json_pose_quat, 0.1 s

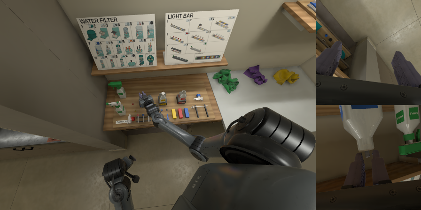R 594 -320 1040, 87 -35 -35, 37 93 0, 18. L 310 90 1077, 0 0 -100, 0 100 0, 94. Base. Head -50 65. Camera 199 -47 1815, 28 -33 -90, -77 -64 0
{"right": {"position": [0.594, -0.320, 1.040], "rotation": [0.561, 0.156, 0.806, -0.109], "gripper": 0.018}, "left": {"position": [0.310, 0.090, 1.077], "rotation": [0.000, 0.000, -1.000, 0.000], "gripper": 0.094}, "base": [0.000, 0.000, 0.000], "head": [-0.872, 1.126]}

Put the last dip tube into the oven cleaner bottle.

{"right": {"position": [0.568, -0.320, 1.052], "rotation": [0.548, 0.144, 0.816, -0.118], "gripper": 0.021}}
